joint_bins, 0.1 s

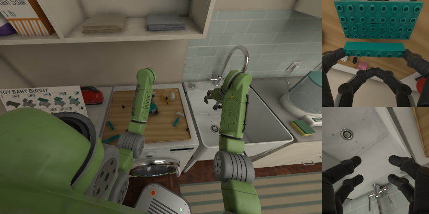R joints -15 16 55 56 135 127 66, 653 -44 166, 41 11 -91, 7 99 16, 44, tips 18 -30 146, 18 30 146, -18 30 146, -18 -30 146. L joints 13 -5 62 70 109 140 74, 537 370 117, 21 33 -92, -86 51 -1, 89, tips 18 50 146, 18 -54 146, -18 -5 146, -18 4 146. Torso joints 687. Base. Camera 102 34 679, 58 28 -77, 43 -90 0

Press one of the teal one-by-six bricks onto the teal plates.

128 128 128 128 128 128 128 90 128 128 128 128 128 128 128 128 128 128 128 128 128 127 127 130 129 127 129 149 128 128 128 128 128 128 128 128 128 128 128 128 128 128 128 128
